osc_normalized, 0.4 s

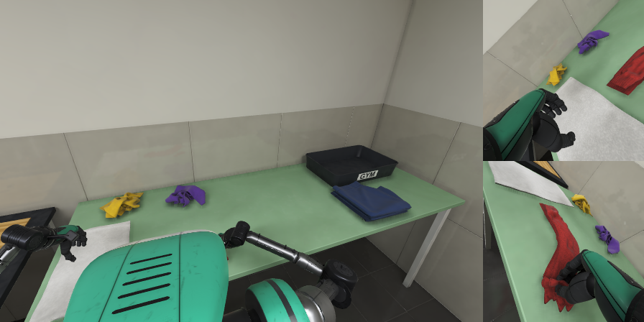R 493 -161 18, 3 2 -100, 83 56 3, 5, tips 15 34 125, 21 53 126, 4 55 126, -13 55 122, -28 57 109. L 577 298 150, 9 -2 -100, -96 25 -9, 44, tips 15 -17 124, 21 -76 125, 4 -76 125, -13 -76 122, -28 -79 109. Base. Camera -134 -38 774, 84 -31 -45, -34 -94 1

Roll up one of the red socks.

[0.015, 0.008, 0.002, 0.000, 0.000, 0.000, 1.00, 0.000, -0.026, 0.005, 0.001, -0.009, -0.006, -0.001, -0.038, 0.002, 0.000, -0.039, 0.001, -0.002, -0.041, 0.001, 0.000, 0.000, 0.000, 0.000, 0.000, 0.000, 0.08, 0.000, 0.000, 0.000, 0.000, 0.000, 0.000, 0.000, 0.000, 0.000, 0.000, 0.000, 0.000, 0.000, 0.000, 0.000, 0.000, 0.000, 0.000]
